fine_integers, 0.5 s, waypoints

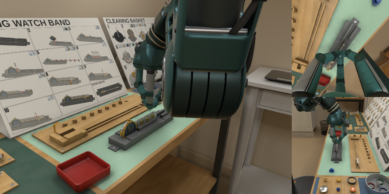R 224 -341 72, 0 0 -100, -94 35 0, 0, tips 0 -7 153, 6 4 153, -8 5 152. Base. Camera 88 206 295, 25 -90 -35, -96 -28 3
22401,-34079,7204,-17912,25767,-16,0,0,-706,15283,619,358,15265,-828,478,15221,0,0,0

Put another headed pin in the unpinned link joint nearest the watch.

22492,-34407,6895,-17921,25783,39,0,0,-513,15242,314,233,15098,-623,354,15121,1,2,-3
